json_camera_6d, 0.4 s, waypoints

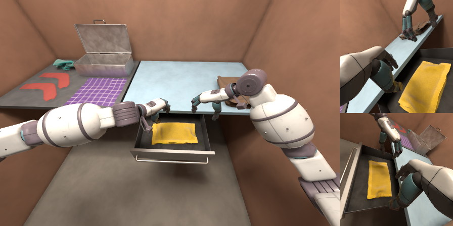R 182 2 605, 0 65 76, -86 -39 33, 87, tips 21 4 153, 30 111 155, 6 112 154. L -42 14 646, 18 41 89, -56 79 -25, 54, tips 21 -21 153, 30 -95 154, 6 -96 154. Base. Head 3 49. Camera 1405, 0 -66 -75
{"right": {"position": [0.182, 0.002, 0.605], "rotation": [-0.514, 0.651, -0.559, -0.858, -0.392, 0.332], "gripper": 0.087, "thumb": [0.021, 0.004, 0.153], "index": [0.030, 0.111, 0.155], "middle": [0.006, 0.112, 0.154]}, "left": {"position": [-0.042, 0.014, 0.646], "rotation": [0.810, 0.453, -0.372, -0.559, 0.790, -0.253], "gripper": 0.054, "thumb": [0.021, -0.021, 0.153], "index": [0.030, -0.095, 0.154], "middle": [0.006, -0.096, 0.154]}, "base": [0.000, 0.000, 0.000], "head": [0.048, 0.851]}

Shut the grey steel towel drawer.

{"right": {"position": [0.198, -0.010, 0.597], "rotation": [-0.627, 0.591, -0.508, -0.779, -0.478, 0.405], "gripper": 0.095, "thumb": [0.021, 0.001, 0.153], "index": [0.030, 0.115, 0.155], "middle": [0.006, 0.115, 0.154]}, "left": {"position": [-0.036, 0.028, 0.634], "rotation": [0.899, 0.351, -0.263, -0.394, 0.909, -0.132], "gripper": 0.050, "thumb": [0.021, -0.022, 0.153], "index": [0.030, -0.094, 0.154], "middle": [0.006, -0.094, 0.154]}, "base": [-0.001, 0.000, 0.000], "head": [0.048, 0.851]}
